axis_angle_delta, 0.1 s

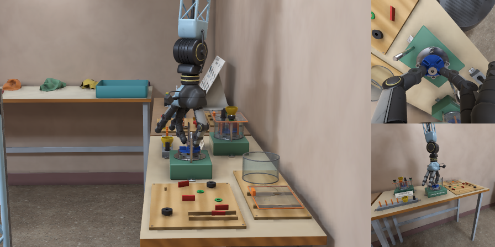R 531 -98 103, 0 1 -100, -39 92 1, 31, tips 0 -28 176, 30 125 157, 0 26 178, -30 124 157. Camera 5 -1648 484, 31 93 -20, 95 -31 0

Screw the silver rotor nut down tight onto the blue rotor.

position: 0.0 0.0 0.0; rotation: -0.01 0.00 1.00 28.0; gripper: 3.1; thumb: 0.0 0.0 0.0; index: 0.0 0.1 0.0; middle: 0.0 0.1 0.0; ring: 0.0 0.0 0.0
